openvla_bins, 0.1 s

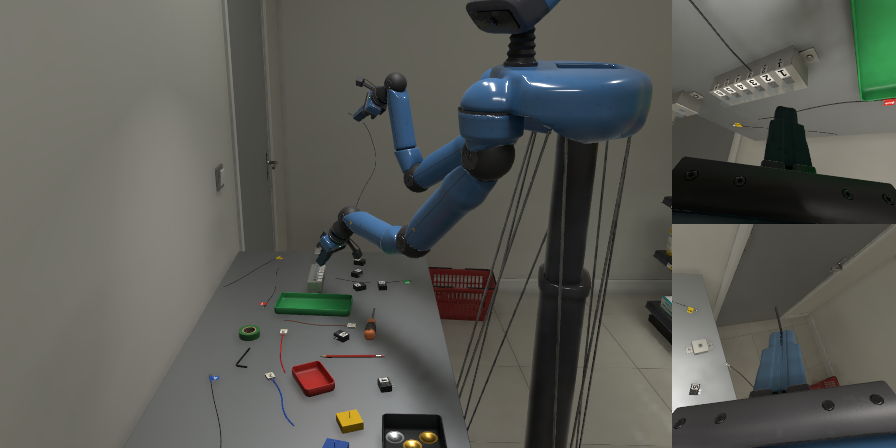R 80 -386 2120, -52 34 78, 21 -83 51, 1. L -50 124 1978, -42 65 63, -67 25 -70, 0. Base. Camera 853, -2 -95 -32

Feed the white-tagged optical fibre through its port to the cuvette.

128 133 129 127 128 127 4 128 128 128 128 128 128 3 128 128 128
